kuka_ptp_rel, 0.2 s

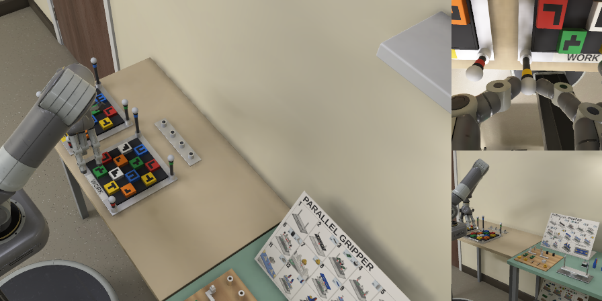R joints 26 40 63 124 -57 63 142, 396 186 108, -17 -3 -98, -8 -100 5, 15, tips 0 -18 174, 30 94 177, 0 20 176, -30 105 172. Torso joints 756. Base. Camera 18 -880 1476, 43 43 -79, 75 -66 5

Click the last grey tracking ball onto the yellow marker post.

PTP_REL {A1 0.83, A2 -1.01, A3 1.06, A4 -0.12, A5 1.01, A6 1.09, A7 -1.24}
GRIP(0.1)
